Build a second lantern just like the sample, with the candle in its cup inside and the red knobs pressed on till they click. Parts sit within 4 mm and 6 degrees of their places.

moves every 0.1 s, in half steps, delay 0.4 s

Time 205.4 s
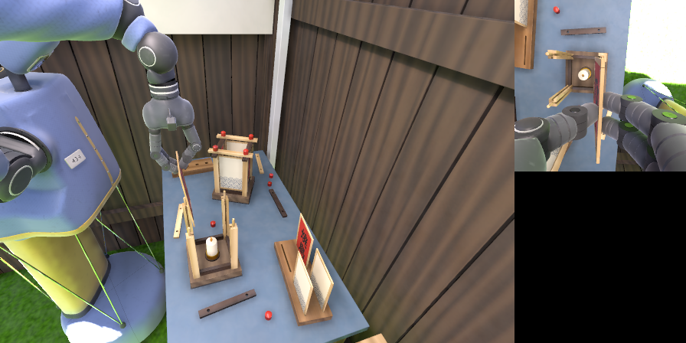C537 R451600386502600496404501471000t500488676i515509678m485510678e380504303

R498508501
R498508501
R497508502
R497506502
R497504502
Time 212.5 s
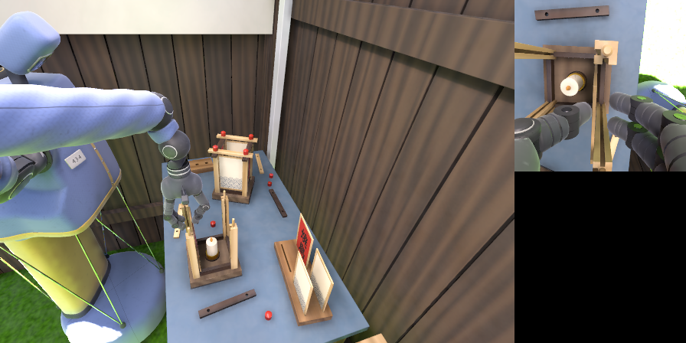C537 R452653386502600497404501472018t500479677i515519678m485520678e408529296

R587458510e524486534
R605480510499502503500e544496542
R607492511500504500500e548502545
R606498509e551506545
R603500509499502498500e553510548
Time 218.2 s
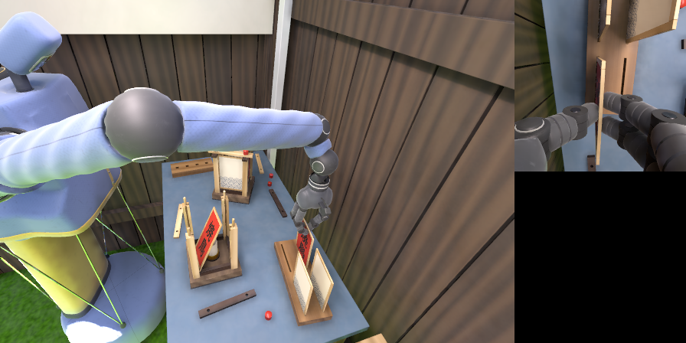C537 R548666394498600499402498481000t500488676i515509678m485510678e454551345

R476422504500498500500
R456410504
R443404503498498501500e460442489
R435408504
R429412506499496503500
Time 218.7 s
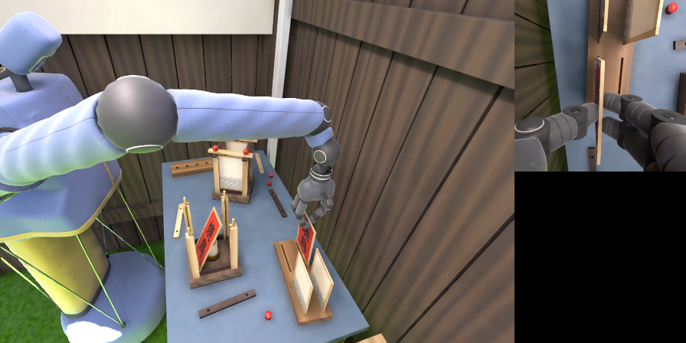C537 R548656394498600500402498481000t500488676i515509678m485510678e451545346

R427416504e450440488
R426418503499496503500e443430498
R421418506498496504500e444438497
R419420505498496504500e445446492
R419424505501496504500e434438500
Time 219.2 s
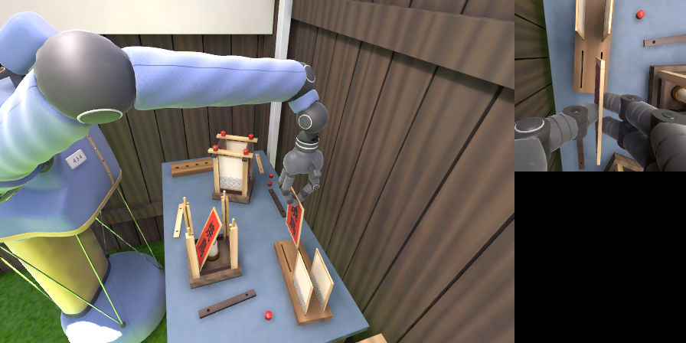C537 R533632394499600499402498478000t500488676i515509678m485510678e439530339

R417426504501496504500e431438499
R413426504e438452492
R411430506499496503500e443462484
R410440504e443468481
R413460504498496504500
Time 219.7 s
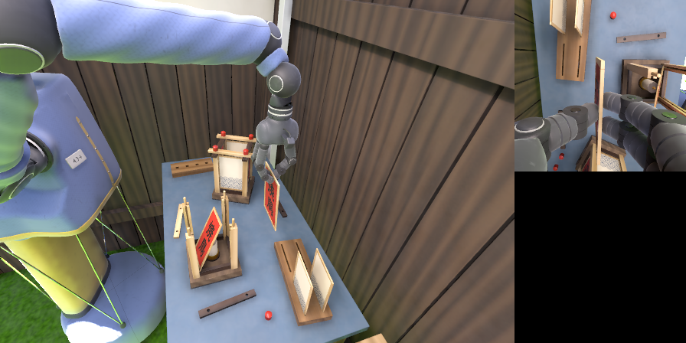C537 R512611395497600499403497475000t500488676i515509678m485510678e421511336

R421482506499496506500
R450506505
R482520503
R497518502
hold
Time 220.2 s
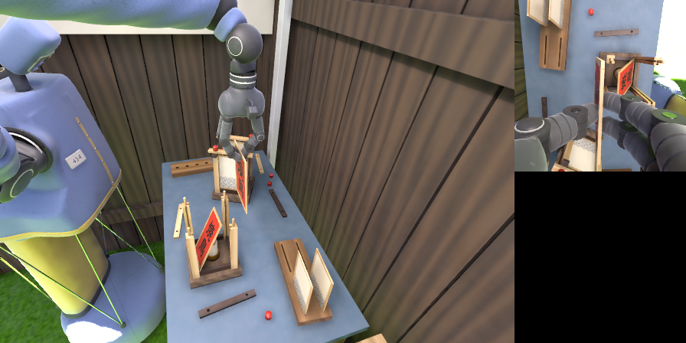C537 R489595395497600498404496472000t500488676i515509678m485510678e402500330

hold
hold
hold
hold
hold
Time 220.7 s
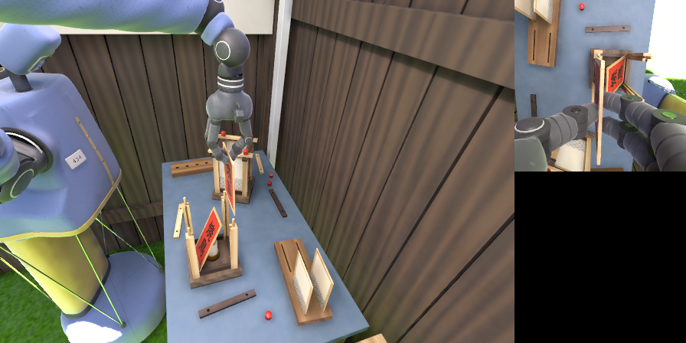C537 R483598395495600498405494471000t500488676i515509678m485510678e401501326

R497498502501500497500
hold
R497498502499500496500
R497498502499500496500
R495498503502502496500
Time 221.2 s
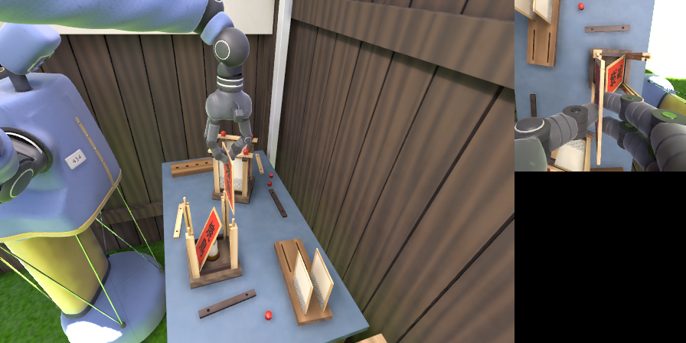C537 R483597395495600498405494471000t500488676i515509678m485510678e401501326

R497498502502502496500
R496500501
R497498502499500496500
R498498504
R497500502501500497500
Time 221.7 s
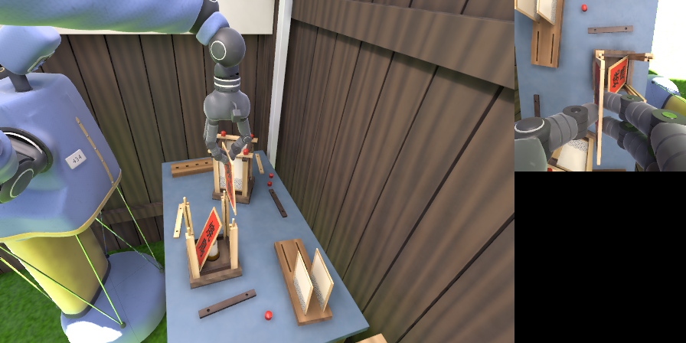C537 R483597396498600498404498471000t500488676i515509678m485510678e400502324

R497504502
R497506502
R497506502
R497506502
R497506502
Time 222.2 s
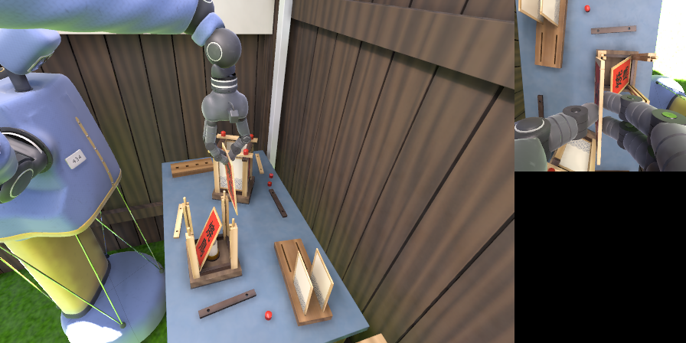C537 R483598395501600499404501472000t500488676i515509678m485510678e399502321

R498508504
R498508504
R497508502
R497506502
R497506502
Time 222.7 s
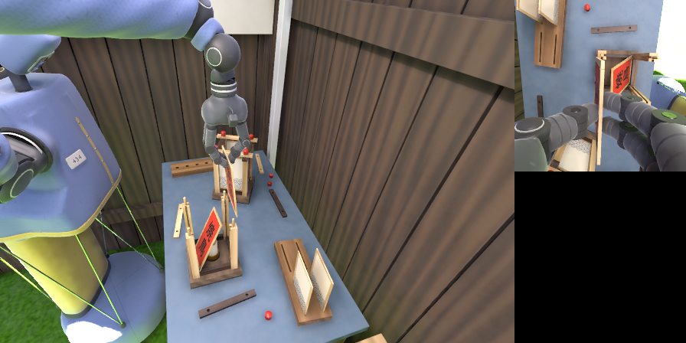C537 R482600395501600499404501472000t500488676i515509678m485510678e400504320

R497508502
R498508504t500511495m500491496
R499506503
R498504501e501502497
hold
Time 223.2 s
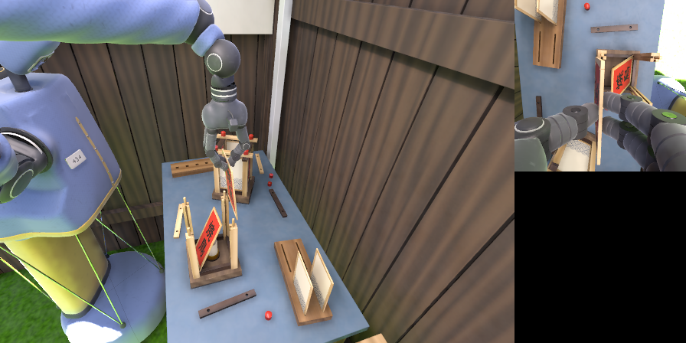C537 R482603395501600499404501472000t500488676i515509678m485510678e401505319

hold
hold
hold
R498498504501502497500
R498498504499502496500
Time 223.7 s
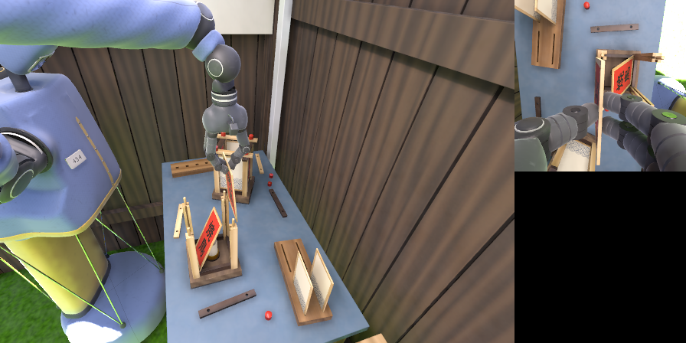C537 R482605395501600499404501472000t500488676i515509678m485510678e402505319

R497498502501500494500
R496498505501500494500
hold
hold
hold
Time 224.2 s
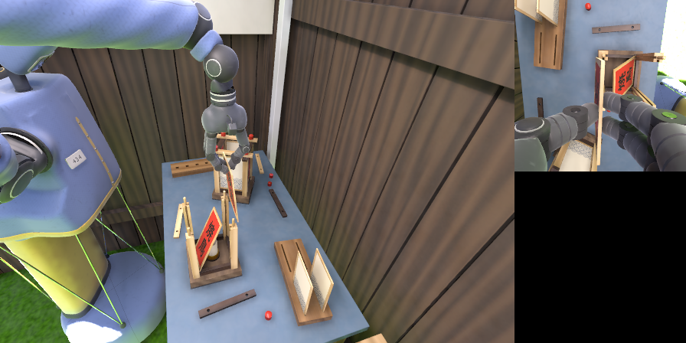C537 R483606395503600499404503472000t500488676i515509678m485510678e401506318

hold
R497500502
R497502502
R497502502
R497502502
R497502502
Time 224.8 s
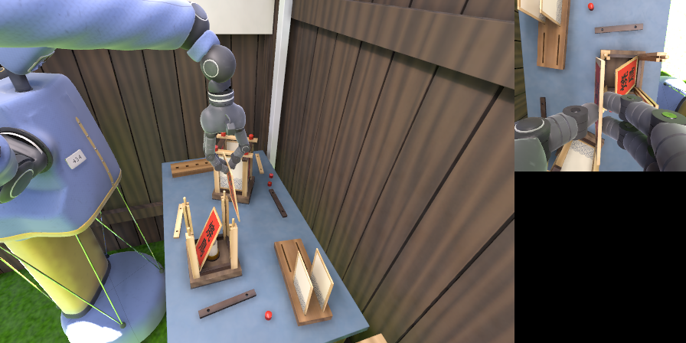C537 R482606396505600500404505473000t500488676i515509678m485510678e401506317

R497504502
R498504504
R498506504
R498506501
R498504501
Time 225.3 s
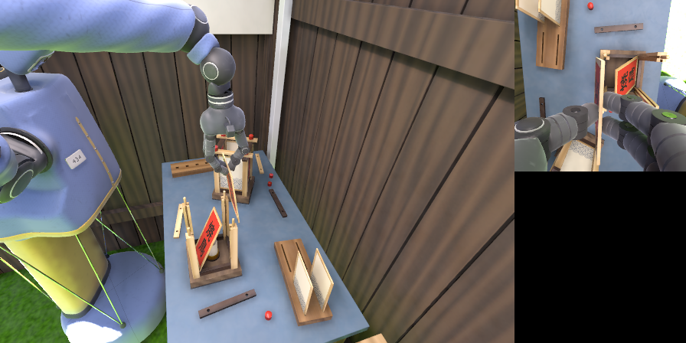C537 R482607396505600500404505472000t500488676i515509678m485510678e401507317

hold
hold
hold
R497512502
R497530502
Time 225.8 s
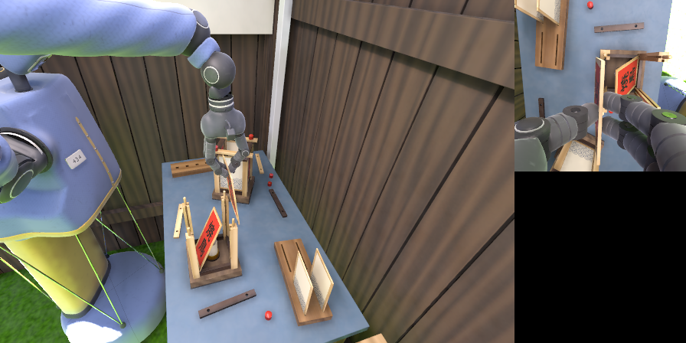C537 R482609396505600500404505473000t500488676i515509678m485510678e402508316

R498546501e519520489
R498554501e522522490
R499558503e525528487
R497560502e527532486
R497558502e525530487
R497558502e526530489
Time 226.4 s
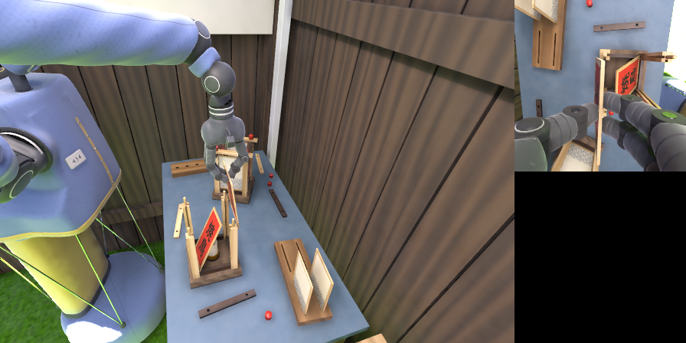C537 R482615396505600499404505472000t500488676i515509678m485510678e405510315

R497558502e526532489
R498560501e530538487
R498558501e539556475
R497558502e541562474
R497552499
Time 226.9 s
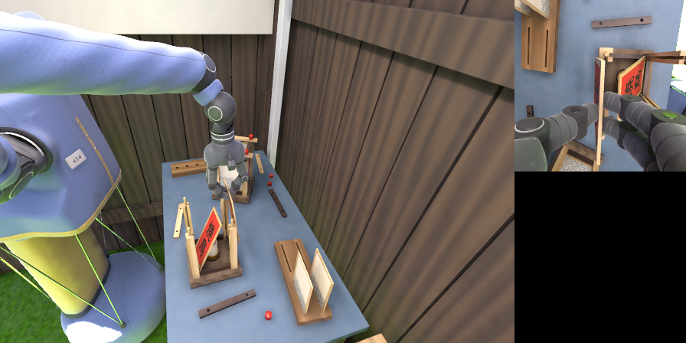C537 R482632396505600499404505472000t500488676i515509678m485510678e411517313

R497542502
R492530503
R491520501i500493497m500494497
R493508500
R493502500i500495498m500495498
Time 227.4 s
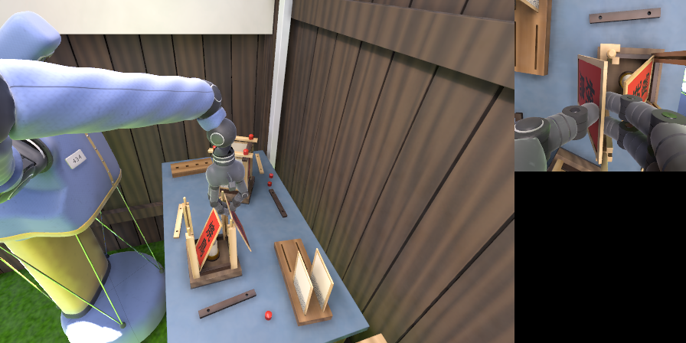C537 R483648395505600500404505472000t500488676i515509678m485510678e420528309

hold
hold
R497498502500500500500
hold
hold
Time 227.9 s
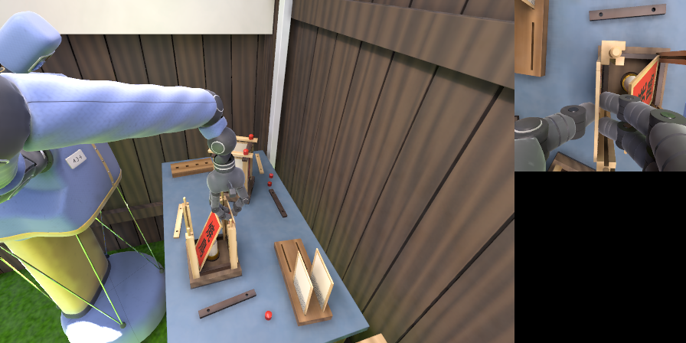C537 R483653396506600500404505473000t500486677i515507677m485508676e422531309

hold
R498498501
hold
R497496502
hold
R497498502
hold
R498496501
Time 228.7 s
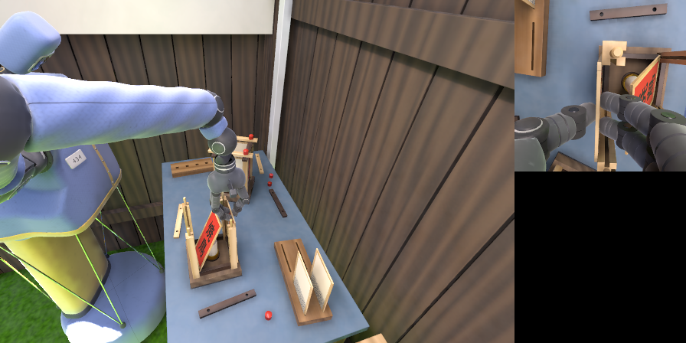C537 R483654396506600500404505473000t500486677i515508678m485508677e423531309

hold
R497496502t500514494
hold
Rt500509496i500496498m500496498
Rt500502499i500499500m500499500
Rt500499500i500501500m500501500
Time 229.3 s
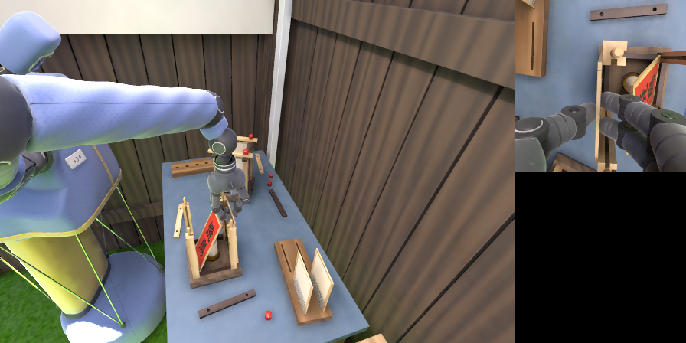C537 R483654396505600500404505473000t500486677i515508678m485508677e423531309

Rt500498500i500502500m500502500
Rt500497500i500504500m500504500
Rt500495499i500507500m500506500
Rt500493499i500509500m500508501
Rt500495499
Rt500499500i500505500m500504501
Rm500502500
Rm500502500
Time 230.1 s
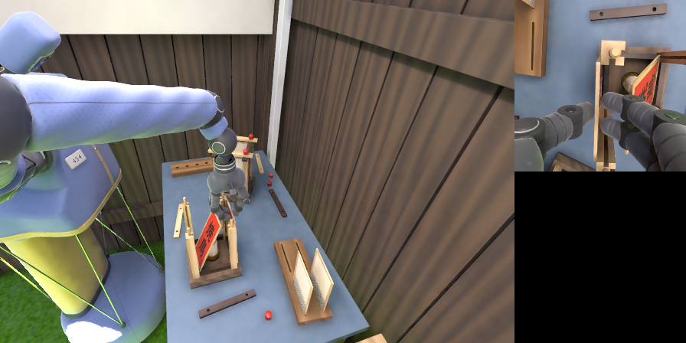C537 R483654396505600500404505473008t500482677i515512678m485512677e423531309

hold
hold
hold
hold
R494476502t500499500i500501500m500501500
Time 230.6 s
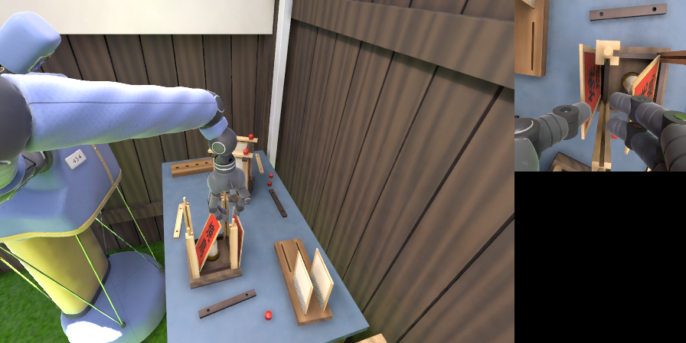C537 R483654396505600500404505473018t500478677i515519678m485519678e423531309

R492452498
R498424497499500503500
R513412491e472466505
R543428470e480474506
R569454452499502503500e497492507
R584480439499504503500e513506508
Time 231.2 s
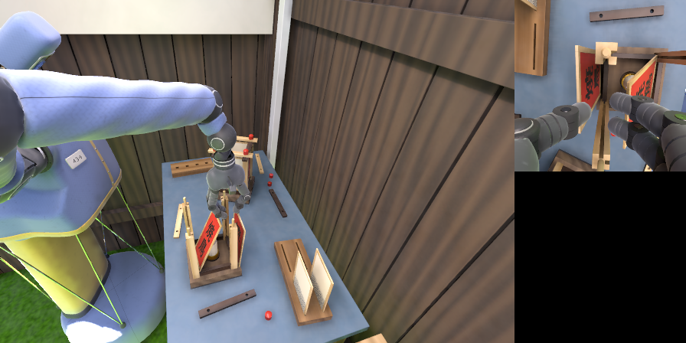C537 R483649395505600500404505473020t500478677i515520678m485520678e420529308

R588496437499504503500e522512511
R586506438498504501500
R584512439497504502500
R583518440497504502500
R584524442497504499500
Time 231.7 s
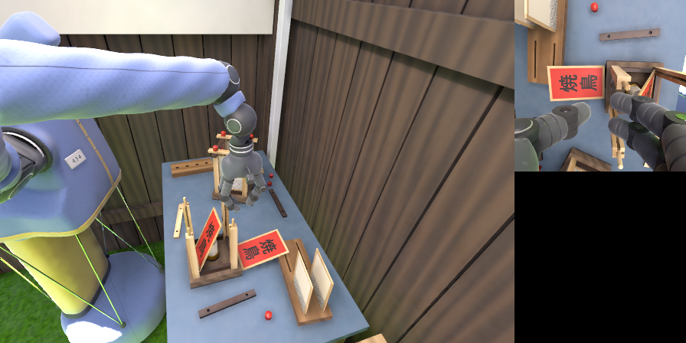C537 R496634386503600500404503474020t500478677i515521678m485521678e417524310

R583532440497504499500e543530526
R579540442497504499500e548534530
R574548449e550542526
R565556453497502499500e548548523
R543556468
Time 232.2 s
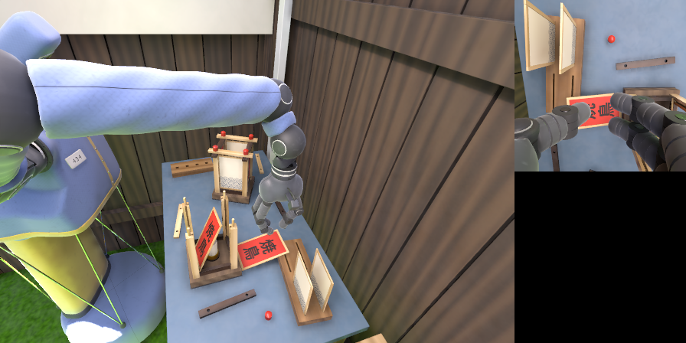C537 R520638368499600500403499477020t500478677i515521678m485521678e426530315

R521546485499502498500e529548497
R505524497
hold
hold
hold
